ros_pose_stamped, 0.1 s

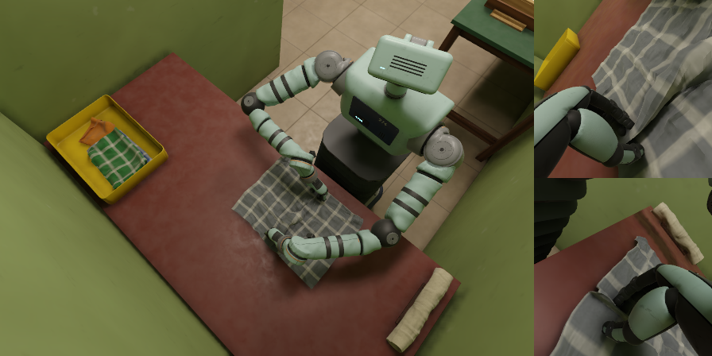R 342 9 13, 1 0 -100, -8 100 0, 21, tips 12 20 104, 17 55 105, 3 53 105. L 590 24 13, 0 -1 -100, -7 100 -1, 19, tips 13 -20 105, 18 -51 106, 3 -53 105. Base. Camera 806 182 1178, -29 -28 -91, -72 69 1
right_pose: {position: {x: 0.3419, y: 0.0087, z: 0.0127}, orientation: {x: -0.038, y: 0.999, z: 0.002, w: 0.003}}
right_gripper: {position: 0.0212}
right_thumb: {thumb_x: 0.0122, thumb_y: 0.0205, thumb_z: 0.1044}
right_index: {index_x: 0.0173, index_y: 0.0549, index_z: 0.1053}
right_middle: {middle_x: 0.0032, middle_y: 0.0535, middle_z: 0.1048}
left_pose: {position: {x: 0.5902, y: 0.0235, z: 0.0128}, orientation: {x: -0.033, y: 0.999, z: -0.003, w: 0.002}}
left_gripper: {position: 0.0195}
left_thumb: {thumb_x: 0.0125, thumb_y: -0.0197, thumb_z: 0.1046}
left_index: {index_x: 0.0181, index_y: -0.0509, index_z: 0.1055}
left_middle: {middle_x: 0.0035, middle_y: -0.0526, middle_z: 0.1048}
base: {forward: 0.0000, left: 0.0000, turn_left: 0.000}

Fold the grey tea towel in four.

right_pose: {position: {x: 0.3429, y: 0.0085, z: 0.0093}, orientation: {x: -0.038, y: 0.999, z: 0.000, w: 0.003}}
right_gripper: {position: 0.0133}
right_thumb: {thumb_x: 0.0122, thumb_y: 0.0249, thumb_z: 0.1044}
right_index: {index_x: 0.0173, index_y: 0.0499, index_z: 0.1053}
right_middle: {middle_x: 0.0032, middle_y: 0.0495, middle_z: 0.1048}
left_pose: {position: {x: 0.5902, y: 0.0239, z: 0.0100}, orientation: {x: -0.033, y: 0.999, z: -0.003, w: 0.002}}
left_gripper: {position: 0.0101}
left_thumb: {thumb_x: 0.0125, thumb_y: -0.0252, thumb_z: 0.1046}
left_index: {index_x: 0.0181, index_y: -0.0449, index_z: 0.1055}
left_middle: {middle_x: 0.0035, middle_y: -0.0486, middle_z: 0.1054}
